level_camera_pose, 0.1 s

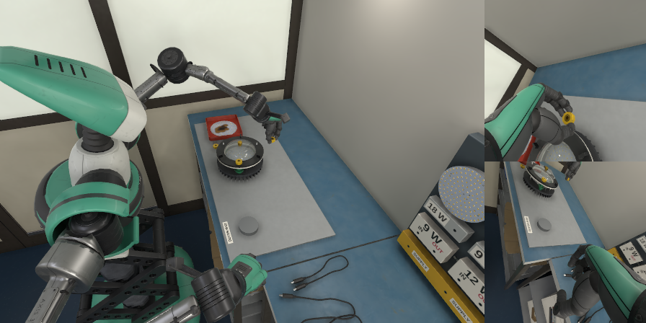R -13 650 291, 1 100 1, 50 -1 87, 30, tips 16 16 107, 16 78 107, 6 43 74, -10 40 66, -21 39 60. L 106 653 860, 0 100 1, -57 1 -82, 17, tips 15 -29 124, 24 -61 126, 6 -61 125, -10 -42 56, -22 -42 51. Base. Camera 1605, -1 67 74, 100 1 0
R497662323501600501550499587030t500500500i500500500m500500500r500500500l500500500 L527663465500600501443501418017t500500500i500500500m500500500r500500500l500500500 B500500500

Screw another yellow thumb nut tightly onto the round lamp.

Rt500499501i500501500 L522663468500600501476501403003t501487496i499508498m500506498l501501501
